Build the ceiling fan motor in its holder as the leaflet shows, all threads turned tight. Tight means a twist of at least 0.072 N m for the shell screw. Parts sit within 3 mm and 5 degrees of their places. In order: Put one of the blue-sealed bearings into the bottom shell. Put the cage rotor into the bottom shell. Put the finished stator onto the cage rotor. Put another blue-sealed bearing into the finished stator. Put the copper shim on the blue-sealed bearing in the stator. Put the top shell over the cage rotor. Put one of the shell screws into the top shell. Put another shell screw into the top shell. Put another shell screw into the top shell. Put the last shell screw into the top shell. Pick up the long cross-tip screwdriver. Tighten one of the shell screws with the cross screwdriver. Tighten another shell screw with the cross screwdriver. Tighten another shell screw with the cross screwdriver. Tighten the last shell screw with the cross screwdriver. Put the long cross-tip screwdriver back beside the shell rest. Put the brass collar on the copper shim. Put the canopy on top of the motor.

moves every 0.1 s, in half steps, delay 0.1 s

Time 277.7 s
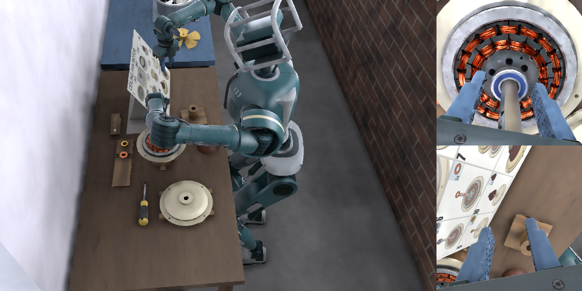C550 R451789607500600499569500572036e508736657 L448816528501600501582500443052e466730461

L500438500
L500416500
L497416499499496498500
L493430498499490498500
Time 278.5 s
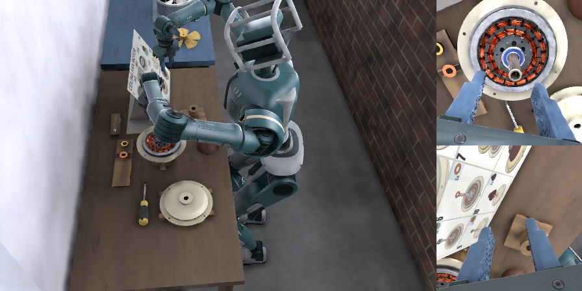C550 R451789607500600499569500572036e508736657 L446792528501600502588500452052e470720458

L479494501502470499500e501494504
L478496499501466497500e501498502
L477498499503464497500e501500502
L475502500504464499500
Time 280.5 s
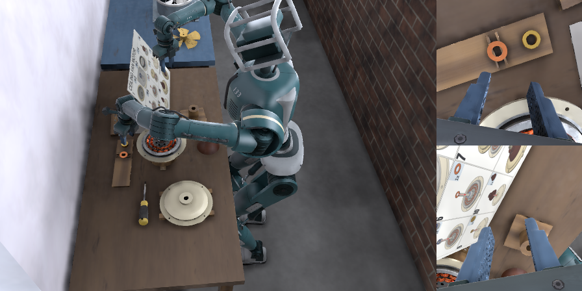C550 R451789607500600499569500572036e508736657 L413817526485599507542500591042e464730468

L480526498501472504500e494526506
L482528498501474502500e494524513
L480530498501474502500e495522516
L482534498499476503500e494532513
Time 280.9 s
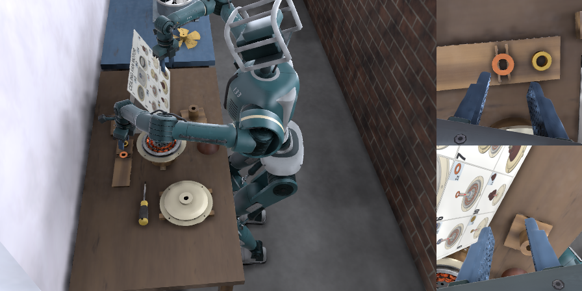C550 R451789607500600499569500572036e508736657 L408823525482598504521500598042e463736471

L487532498499480503500e494534508
L489528499501484502500e497526505
L494516500
L500506500
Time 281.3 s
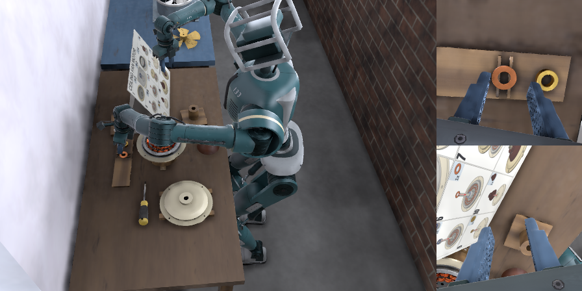C550 R451789607500600499569500572036e508736657 L405829525480598502507500600042e462743473

hold
hold
L497510497
L494520496
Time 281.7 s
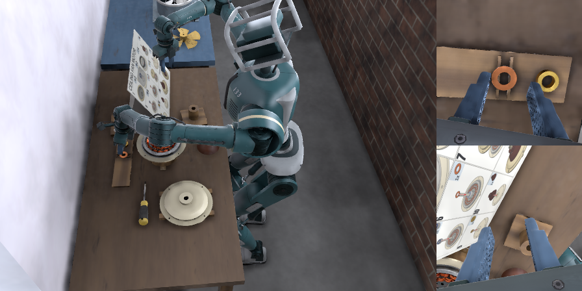C550 R451789607500600499569500572036e508736657 L405830525480598502507500600042e462743473

L496528495
L499532496501500502500
L497528497
L497522499
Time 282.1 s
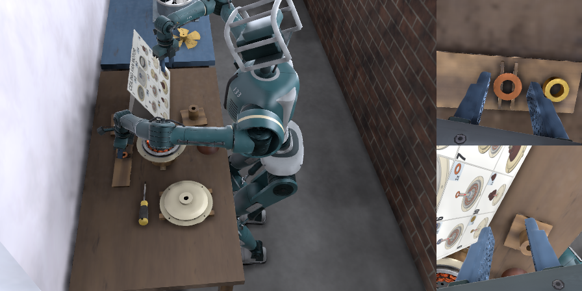C550 R451789607500600499569500572036e508736657 L405836524479598502507500600042e461747474

L500512500
hold
hold
hold
L500500500500500500460
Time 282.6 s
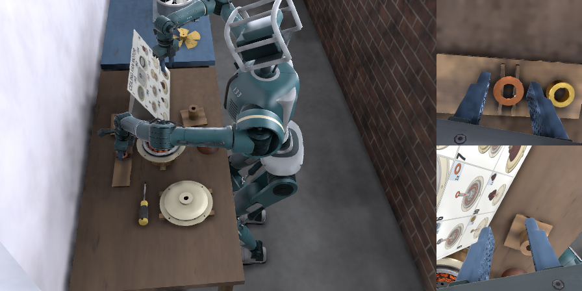C550 R451789607500600499569500572036e508736657 L404838524479598502508500600042e461749474

L500500500500500500460
L500500500500500500462
hold
hold
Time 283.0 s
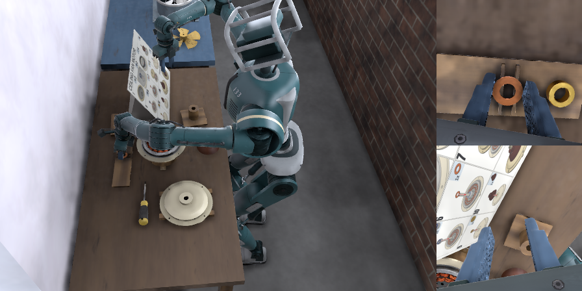C550 R451789607500600499569500572036e508736657 L404838524479598502507500600032e461749474

hold
L502486499
L504470501
L513444502
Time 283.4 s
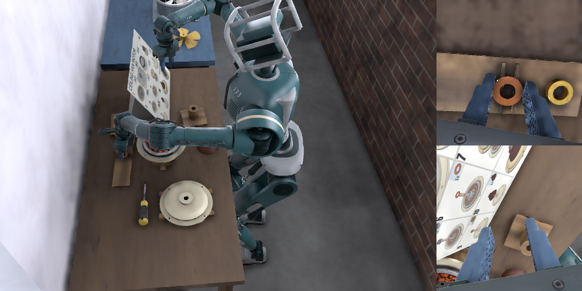C550 R451789607500600499569500572036e508736657 L405836524479598502508500600032e461748474

L524424502
L539414502
L552414504
L561418505
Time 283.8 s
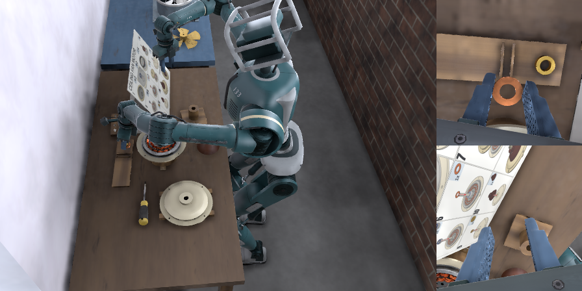C550 R451789607500600499569500572036e508736657 L411820524479598502507500600032e463736469

L565420505
L569424504497502499500e528432482
L571426504
L573428505
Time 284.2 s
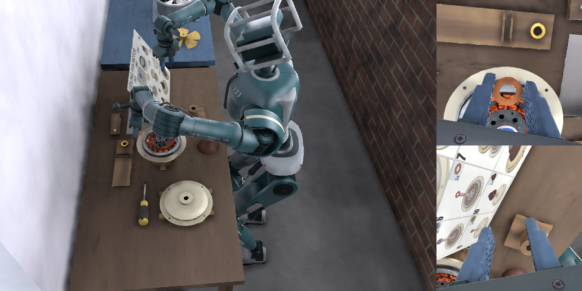C550 R451789607500600499569500572036e508736657 L424804526479598502508500600032e468721463

L578436505
L582460506
L582484504
L563498504
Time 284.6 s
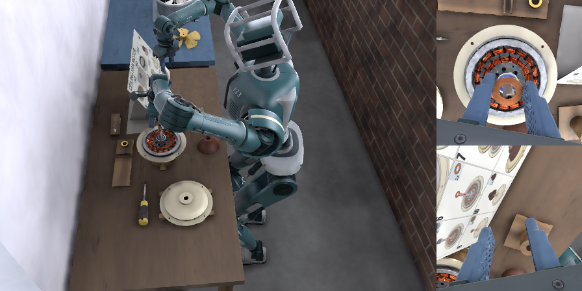C550 R451789607500600499569500572036e508736657 L444791527479598502508500600032e475710460

L539502504
L518504502
L504502501500500500500
hold
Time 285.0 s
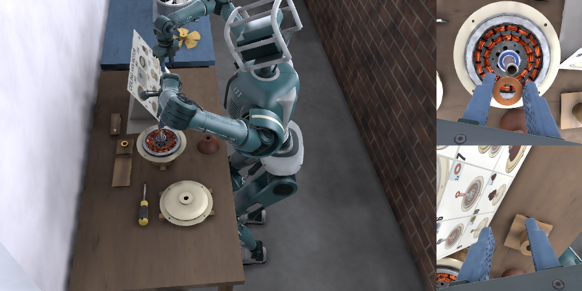C550 R451789607500600499569500572036e508736657 L451791528479598502507500600032e477707460

hold
L498500501
L494502500
L492506501
L490506501
L490506501
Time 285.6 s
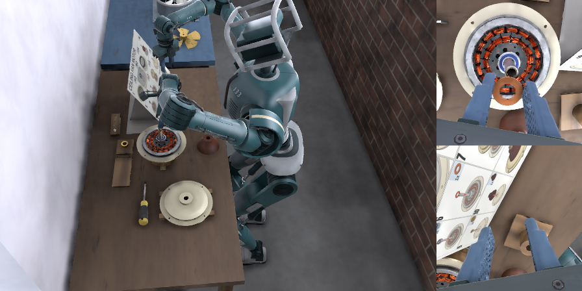C550 R451789607500600499569500572036e508736657 L450792528479598501508500600032e477708460

L492506501
L492506503
L491506503
L490506501e500500506
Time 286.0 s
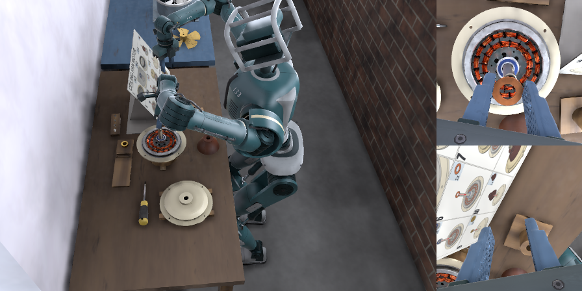C550 R451789607500600499569500572036e508736657 L448793528479598501508500600032e476709460

L492506501
L494506502
L496508501
L498510501
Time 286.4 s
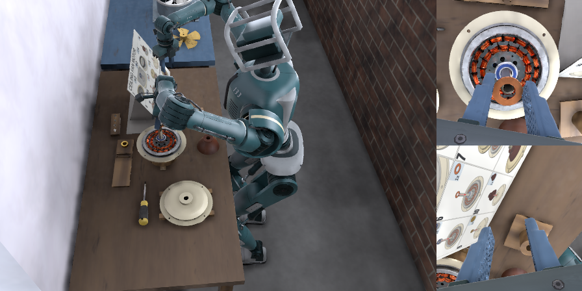C550 R451789607500600499569500572036e508736657 L446795529479598501508500600032e475709462

L498512501
L500512500
L500510500
L500510500
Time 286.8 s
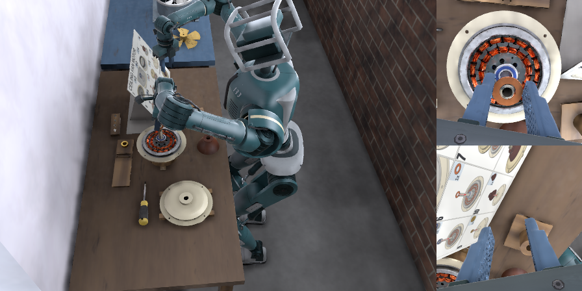C550 R451789607500600499569500572036e508736657 L446797529479598501508500600032e474710462

L500512500
L500512500
L500510500
L500510500
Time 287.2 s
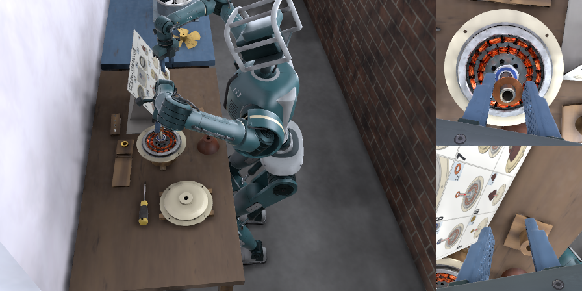C550 R451789607500600499569500572036e508736657 L446800529479598501508500600032e474711463

L500512500
L500512500
L500510500
L500510500
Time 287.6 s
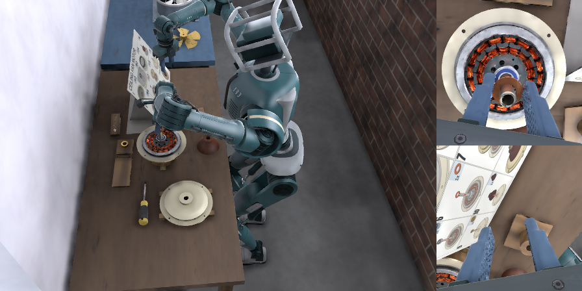C550 R451789607500600499569500572036e508736657 L446802529479598501508500600032e473713463

L500512500
L500512500
L500510500
L500510500
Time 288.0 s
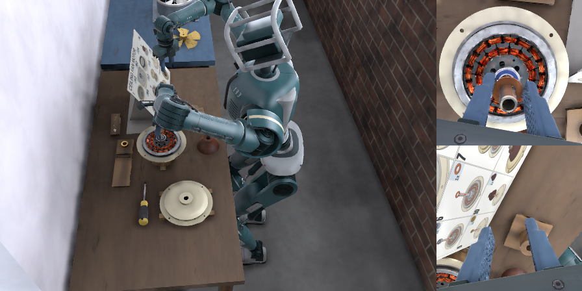C550 R451789607500600499569500572036e508736657 L446804529479598501508500600032e472714464

L500512500
L500512500
L500510500
L500510500
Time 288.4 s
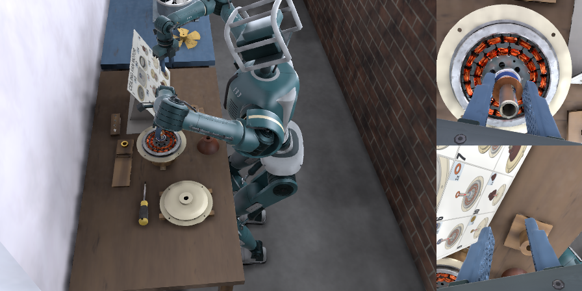C550 R451789607500600499569500572036e508736657 L446807529479598501508500600032e471715465

L500512500
L500512500
L500510500
L500510500
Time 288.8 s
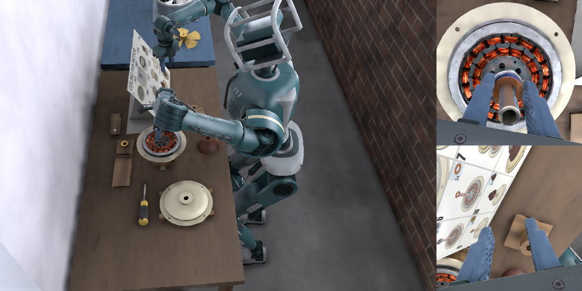C550 R451789607500600499569500572036e508736657 L446810529479598501508500600032e471716465

L500512500
L500512500
L500510500
L500510500
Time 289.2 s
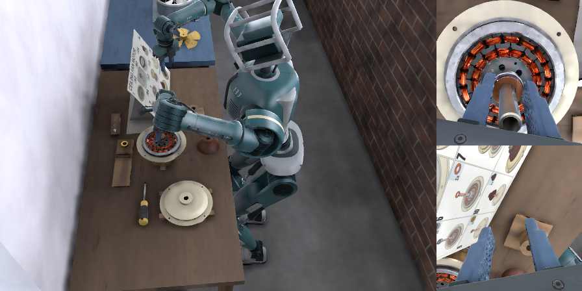C550 R451789607500600499569500572036e508736657 L446812529479598501508500600032e470717466

L500510500
hold
L500500500
hold
hold
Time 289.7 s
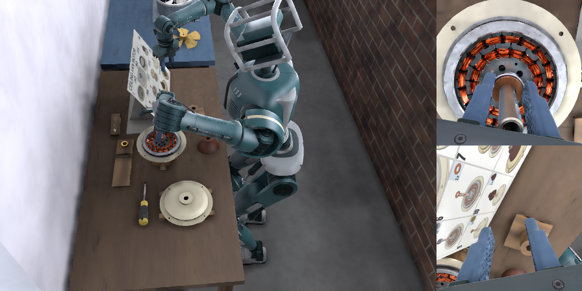C550 R451789607500600499569500572036e508736657 L446813529479598501508500600032e469718466

hold
hold
hold
L500500500500500500510
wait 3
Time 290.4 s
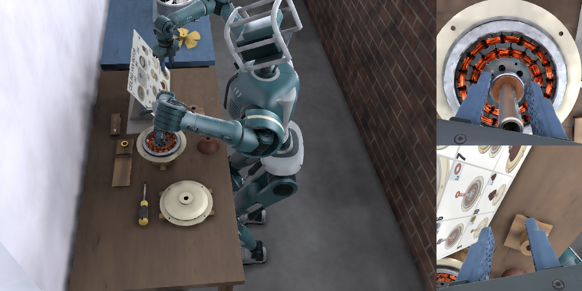C550 R451789607500600499569500572036e508736657 L446813529479598501508500600042e469718466

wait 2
L500486500
L500466500
L499436498
L501416496
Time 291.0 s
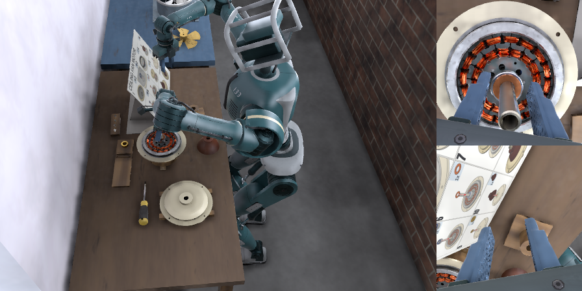C550 R451789607500600499569500572036e508736657 L446810529479598501508500600042e470716465

L506416485499498498500
L516430471501496496526
L528458444500492494500
L538486420500486494500e537486428
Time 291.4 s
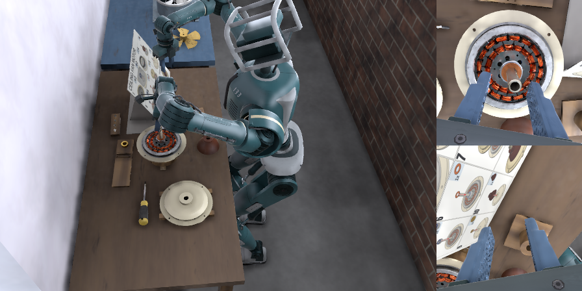C550 R451789607500600499569500572036e508736657 L447794526480598501506500600042e476709457

L543514409499484492500e536498425
L545534409499486490500e531512424
L545546409499486490500e529526423
L544548411499486492500e527554411
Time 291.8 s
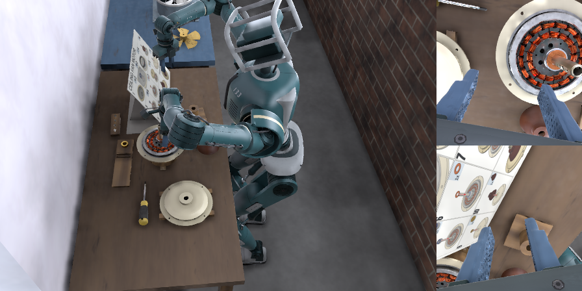C550 R451789607500600499569500572036e508736657 L456793509485599500497499600068e484709441

L543550414501486491500e530584401
L543552414501484491500e542598399
L543550414499486492500e557600407
L541550414500486494500e575598416
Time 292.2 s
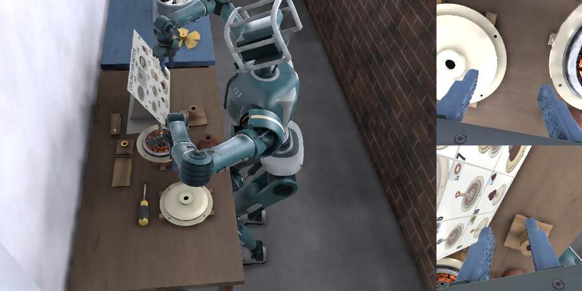C550 R451789607500600499569500572036e508736657 L467805487493600500484499599068e492725419

L538552420500486494500e583588432
L533552430500488494500e581568447
L522544452501492496500
L513532475
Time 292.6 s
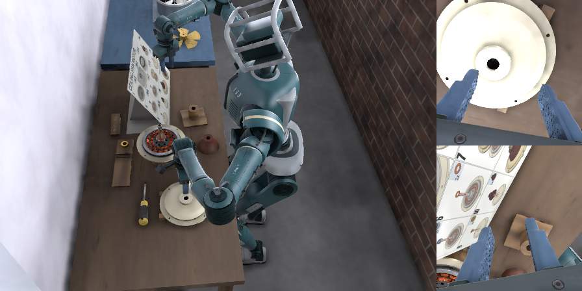C550 R451789607500600499569500572036e508736657 L476817470499600501475499597068e510745404

L505516490499498498500
hold
hold
hold
